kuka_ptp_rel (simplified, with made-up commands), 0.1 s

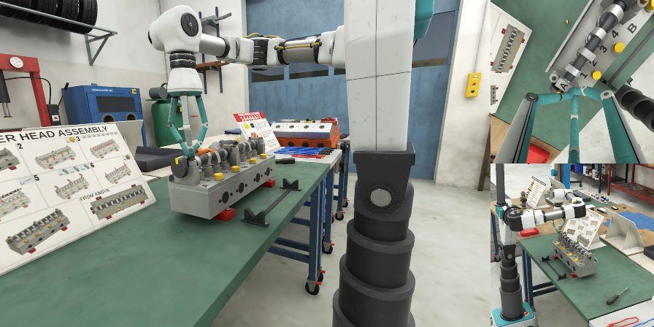R joints 99 14 -91 97 -84 89 74, 428 97 973, 0 1 -100, -99 -15 0, 1, tips 0 -4 197, 7 -8 196, 1 6 197. Torso joints 332. Base. Camera -12 522 1083, 53 -82 -23, -84 -54 -4

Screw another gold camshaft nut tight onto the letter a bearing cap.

PTP_REL {A1 0.78, A2 -0.33, A3 -0.83, A4 -0.12, A5 0.52, A6 -0.49, A7 11.79}
GRIP(18.5)
